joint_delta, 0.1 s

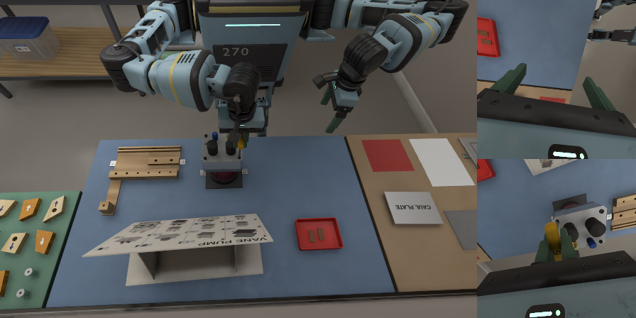R joints 113 20 -84 91 94 -97 -107, 485 -56 1082, 2 0 -100, -3 -100 0, 15. L joints 129 53 -99 119 -73 87 149, 400 216 1096, -1 -8 -100, -99 11 0, 104. Torso joints 474. Base. Camera 880 -94 1643, -52 5 -85, 6 100 2

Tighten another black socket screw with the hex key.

R500501490499502505722485 L502500501499501501499500 T499 B500500500
